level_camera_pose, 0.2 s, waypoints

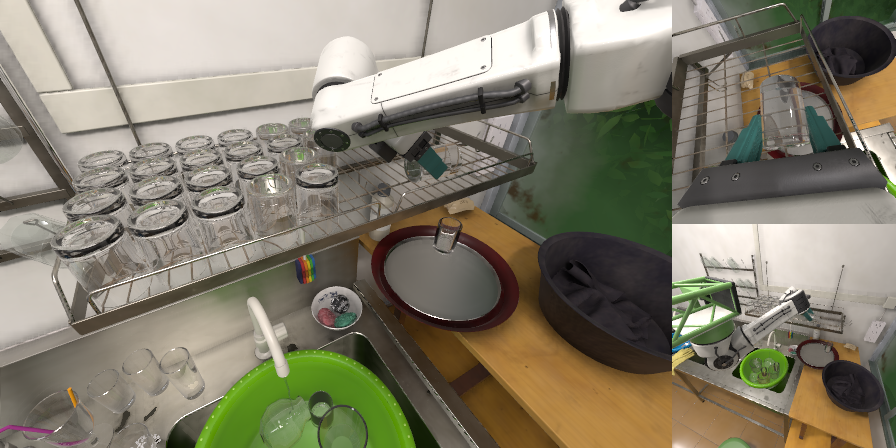R 164 235 487, 68 67 29, 39 0 -92, 58. Base. Head -15 38. Camera 1010, 0 62 79, 100 0 0
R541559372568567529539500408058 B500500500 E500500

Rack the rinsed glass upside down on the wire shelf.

R541555371561576523536500407049
